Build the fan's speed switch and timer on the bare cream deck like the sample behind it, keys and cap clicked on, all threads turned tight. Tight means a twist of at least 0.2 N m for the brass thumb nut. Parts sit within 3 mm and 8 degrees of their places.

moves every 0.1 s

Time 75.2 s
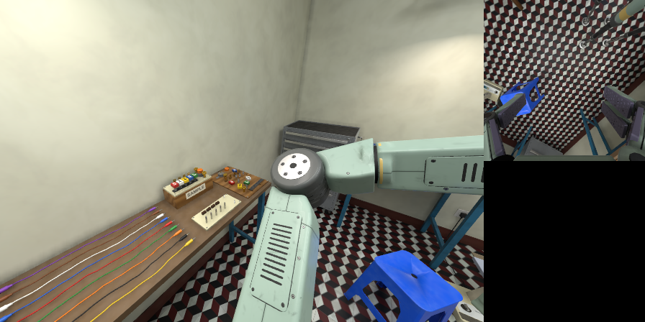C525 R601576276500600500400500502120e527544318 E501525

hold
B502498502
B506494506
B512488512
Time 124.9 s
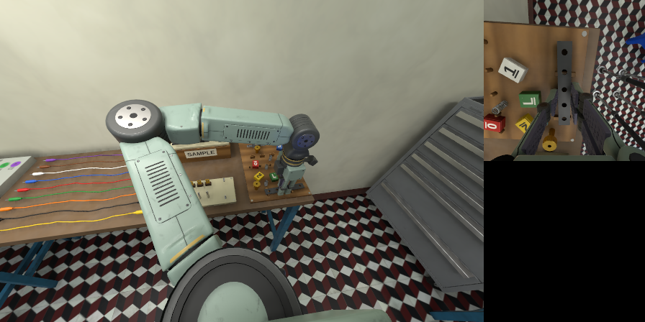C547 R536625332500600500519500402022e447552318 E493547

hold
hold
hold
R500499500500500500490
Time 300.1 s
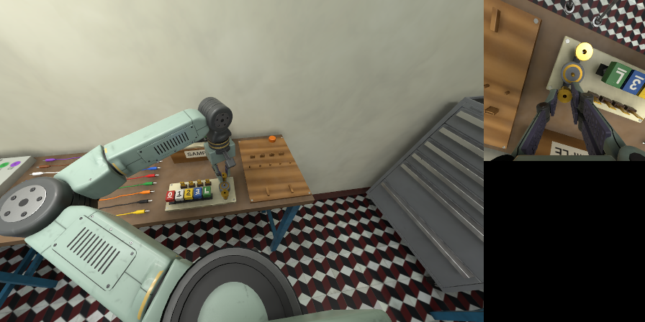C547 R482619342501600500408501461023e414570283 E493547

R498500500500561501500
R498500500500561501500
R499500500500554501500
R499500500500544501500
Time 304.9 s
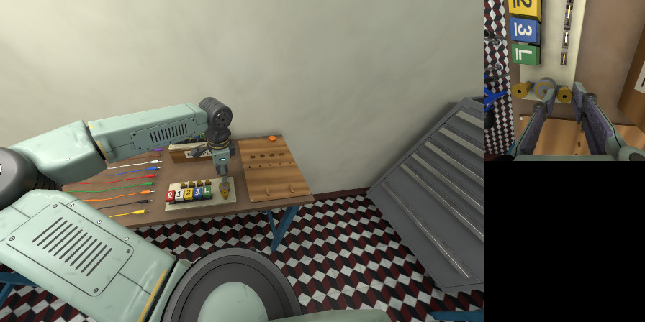C547 R481619342500600500484500599028e418548279 E493547

R500500500500557500500
R500500500500561500500e494523505
R500500500500561500500
R500500500500561500500
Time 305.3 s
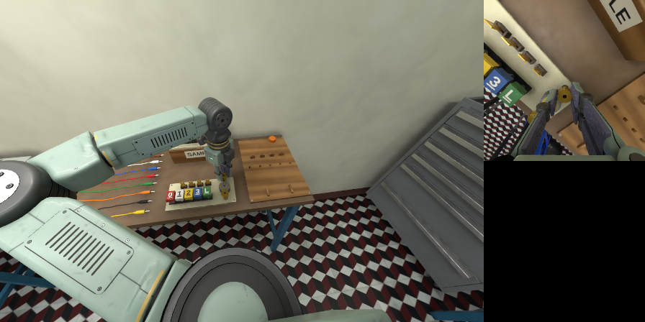C547 R481619342500600500564500577023e415556280 E493547

R500500500500562500500
R500500500500562500490
R500500499500561500500
R500500499499562500500e498518504
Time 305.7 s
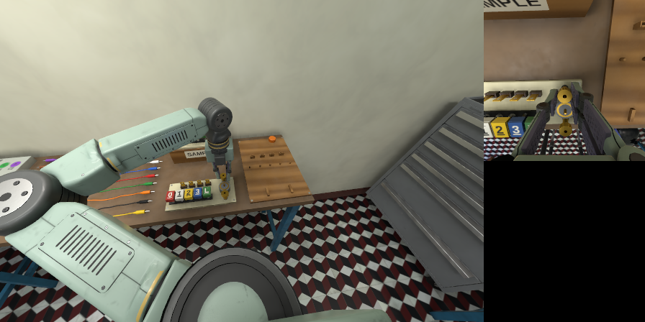C547 R481619342500600501600500500023e414563282 E493547

R500500499499562500500
R500500499499562500500
R500500499500562500500
R500500499500561500500
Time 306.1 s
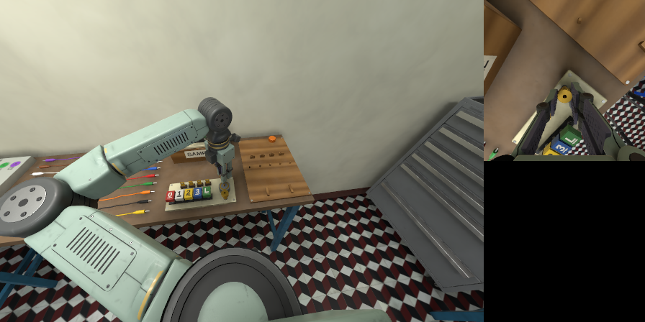C547 R481619343501600501565500424023e414569283 E493547

R499500499499561501500e500498500
R499500499499563501500
R499500499500562501500
R499500499500562501500e500504501
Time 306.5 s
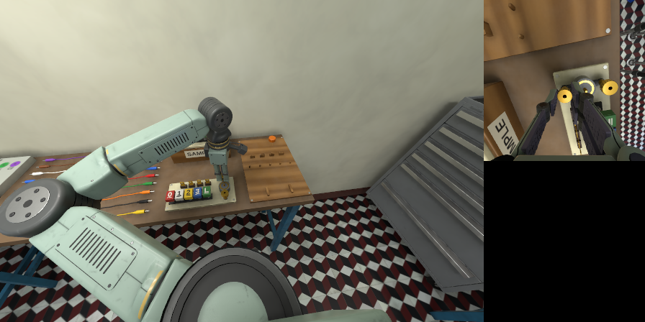C547 R482619342500600500483500401023e414571284 E493547

R499500499500563501500e500491498
R498500499500562501500
R498501500499561501500
R498500500499561501500e500502501
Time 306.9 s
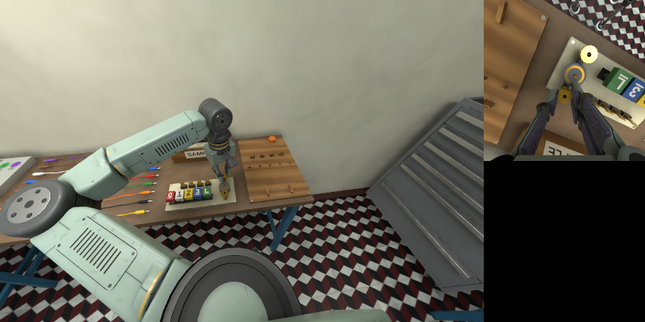C547 R482619342500600500413500451023e414572284 E493547

R498501500500561501500e500490497
R498501500500561501500
R498501500500561501500
R499501501500555501500
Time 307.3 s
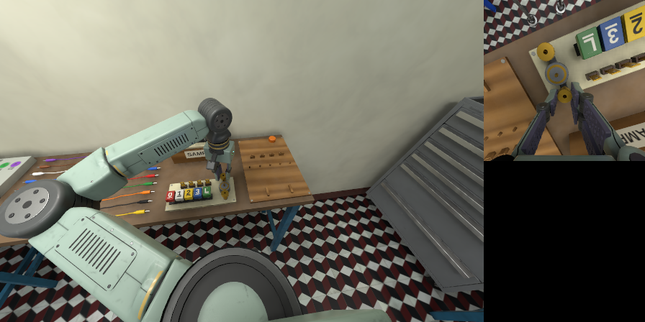C547 R481619342501600500406500534023e414571283 E493547

R499501501500545501500
R499500501500526501500
hold
hold
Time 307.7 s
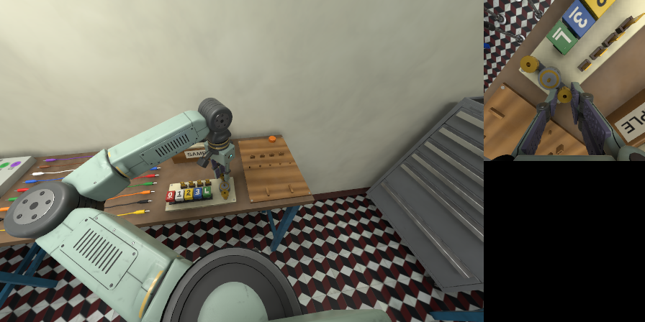C547 R481619342500600500421500562023e414574284 E493547

R499500501500500500500
hold
hold
R499500501500499500510
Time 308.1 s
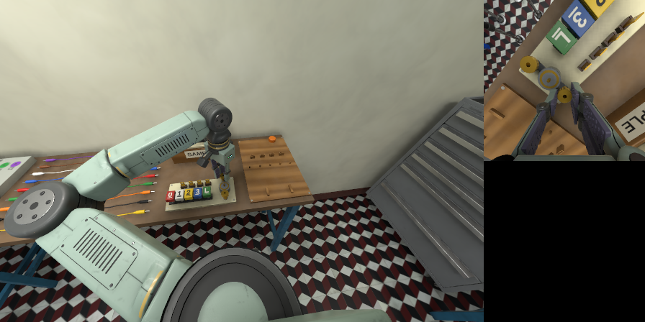C547 R481619342500600500422500562023e414574284 E493547

R499500501500495500509
R499500501500482500500
R500501500500467500500
R500500500500453500500
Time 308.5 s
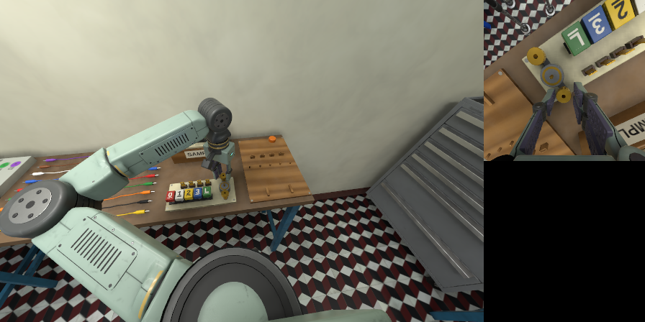C547 R481619342500600500406500535032e414572284 E493547

R500500501500445500500
R500500501500441500500
R500500501500441500500
R500500500501441500500
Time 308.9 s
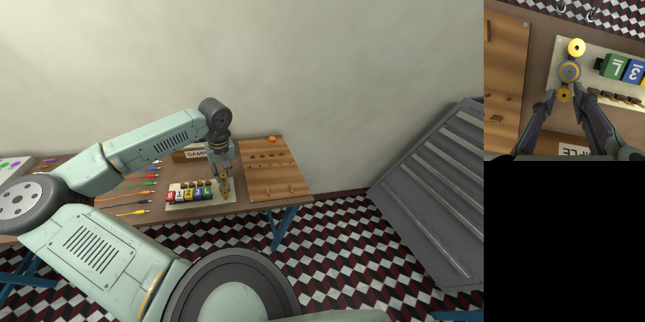C547 R481619343500600500411500454032e414567283 E493547

R500500500500442500500
R500500500500441500500
R500500500500441500500
R500500500501440500500
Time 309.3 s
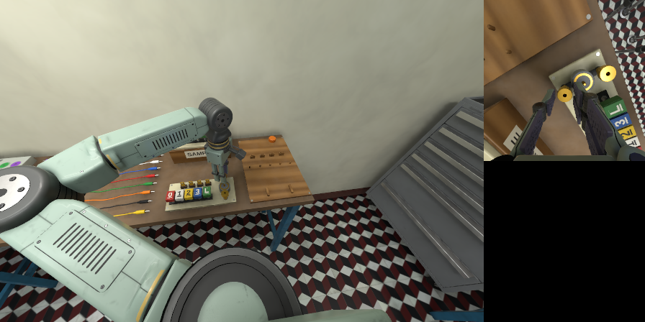C547 R481619343500600500475500403032e415560282 E493547

R500500500501440500500
R500500500500441500500
R500499500500441500500
R500499500500442500500
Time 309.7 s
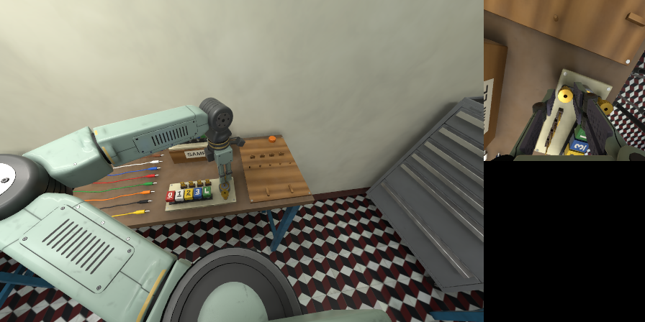C547 R481619343500600500555500417032e416553280 E493547

R500500500501441500500e501493497
R500500500501441500500e499501499
R500500500500441499500e499501499
R500500500500441500500e499503501
